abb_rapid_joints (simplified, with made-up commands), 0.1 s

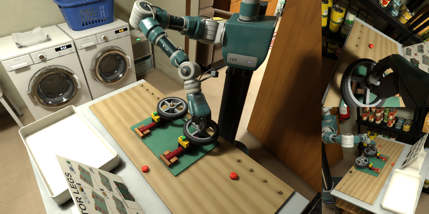R joints 120 44 -131 124 68 -32 47, 466 -44 107, 0 0 -100, 70 71 0, 18, tips 14 30 124, 24 65 125, 5 62 125, -10 42 56, -22 41 51. Torso joints 681. Base. Camera 1060 118 703, -67 -39 -64, -47 88 -5
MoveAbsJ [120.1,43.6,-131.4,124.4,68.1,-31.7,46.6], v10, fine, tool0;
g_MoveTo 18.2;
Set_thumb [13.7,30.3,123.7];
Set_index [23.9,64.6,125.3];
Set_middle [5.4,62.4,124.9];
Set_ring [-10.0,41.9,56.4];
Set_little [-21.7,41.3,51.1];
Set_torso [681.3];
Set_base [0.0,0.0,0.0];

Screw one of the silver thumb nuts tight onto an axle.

MoveAbsJ [112.3,44.0,-121.2,128.4,55.1,-50.9,72.9], v500, fine, tool0;
g_MoveTo 3.1;
Set_thumb [17.2,46.2,118.8];
Set_index [22.6,56.2,123.0];
Set_middle [5.3,55.2,121.9];
Set_ring [-10.0,42.6,55.6];
Set_little [-21.6,42.1,50.4];
